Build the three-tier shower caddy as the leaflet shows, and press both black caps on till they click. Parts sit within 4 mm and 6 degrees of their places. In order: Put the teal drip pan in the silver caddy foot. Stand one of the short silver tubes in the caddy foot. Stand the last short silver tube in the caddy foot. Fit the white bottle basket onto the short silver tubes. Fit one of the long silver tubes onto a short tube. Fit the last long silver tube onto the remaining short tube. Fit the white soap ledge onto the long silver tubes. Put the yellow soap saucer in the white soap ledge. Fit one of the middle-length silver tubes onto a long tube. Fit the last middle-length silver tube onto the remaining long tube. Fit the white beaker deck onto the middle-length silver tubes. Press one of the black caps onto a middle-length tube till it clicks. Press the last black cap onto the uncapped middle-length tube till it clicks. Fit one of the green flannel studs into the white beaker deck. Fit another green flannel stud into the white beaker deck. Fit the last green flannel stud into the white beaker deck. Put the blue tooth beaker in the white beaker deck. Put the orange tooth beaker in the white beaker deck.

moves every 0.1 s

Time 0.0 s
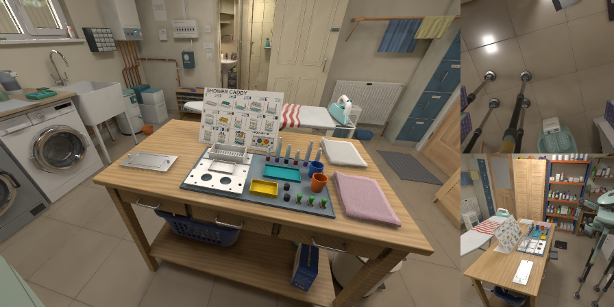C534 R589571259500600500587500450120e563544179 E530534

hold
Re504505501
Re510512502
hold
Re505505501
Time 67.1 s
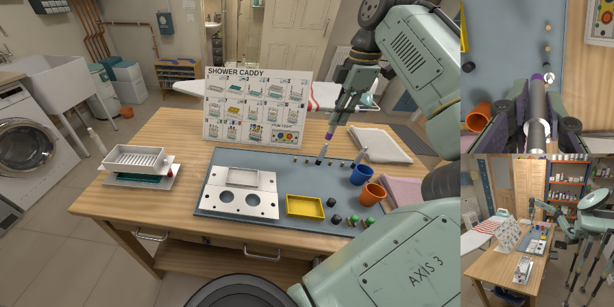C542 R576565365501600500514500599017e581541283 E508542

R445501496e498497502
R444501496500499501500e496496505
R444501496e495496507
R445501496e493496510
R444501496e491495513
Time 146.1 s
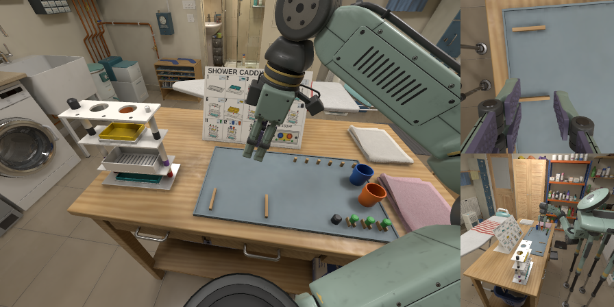C542 R519563329482598504522500598033e587546271 E508542

R550515487500498499500e510502448
R549514487500498498507e506502452
R549515487500498498500e502500453
R550516487e499498454
R548517488499499499500e499502461
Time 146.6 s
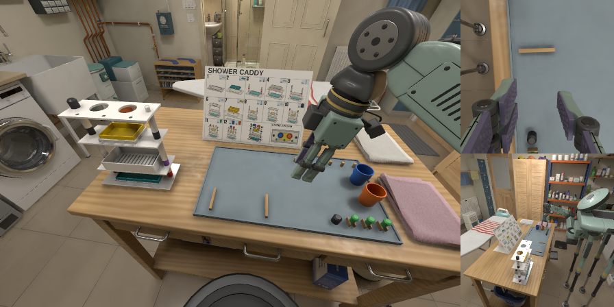C542 R546571322483599503518500598040e590547244 E508542

R547520488499498499500e497502465
R544524489e497504469
R542528488500499498500e498509473
R538533490500499498500e497506476
R533537492e497507479
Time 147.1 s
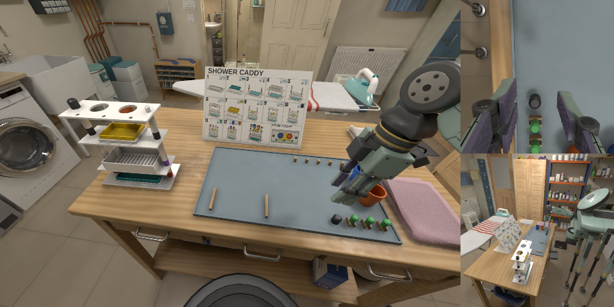C542 R570585316484599502516501599040e589550228 E508542

R522535494500499499500e500513486
R514532497e503518492
R507526499e503515496
R503518499e501508497
R501511500
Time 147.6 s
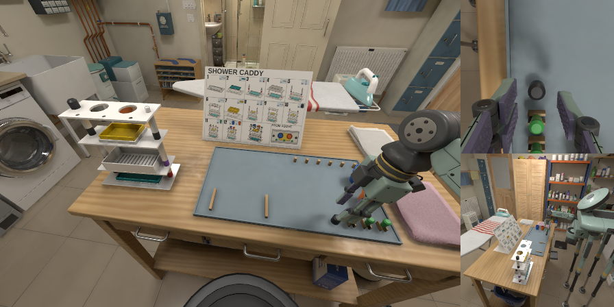C542 R577601314485599502515501599040e590557224 E508542

R500505500
R499502500
hold
R500500500
hold
R500501500
R500504500
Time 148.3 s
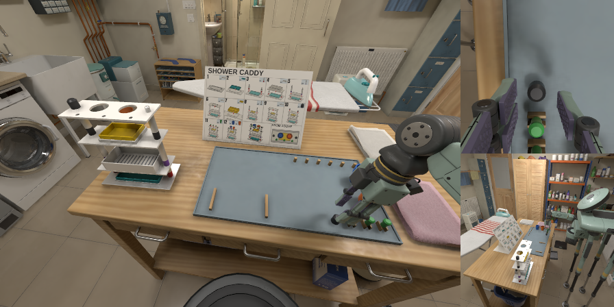C542 R577602314485599502515500599040e590558224 E508542

R499509500
R499516500
R500520500
R500517500
R500511500500500500475
